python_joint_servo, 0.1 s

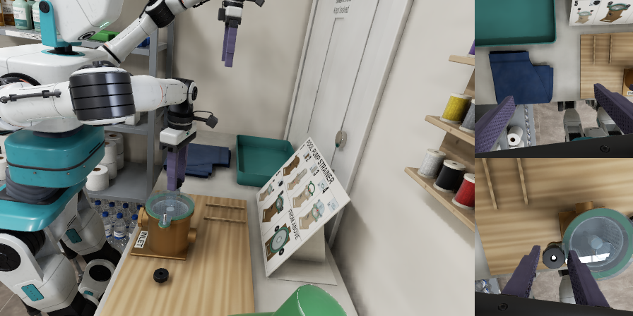R joints 110 31 -104 111 -75 81 -86, 396 -96 167, 0 1 -100, -29 -96 -1, 44. L joints 139 21 -117 48 -51 115 -150, 500 240 473, 0 0 -100, 9 -100 0, 128. Torso joints 351. Base. Camera 489 -868 602, 8 91 -40, 99 -3 14
right.servo_j([1.925, 0.536, -1.812, 1.941, -1.306, 1.407, -1.498])
right.gripper.move(0.044)
left.servo_j([2.426, 0.367, -2.050, 0.835, -0.897, 2.011, -2.625])
left.gripper.move(0.128)
torso.move(0.351)
base.move(0.000, 0.000, 0.000)

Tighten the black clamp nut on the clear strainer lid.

right.servo_j([1.883, 0.539, -1.766, 1.940, -1.333, 1.445, -1.940])
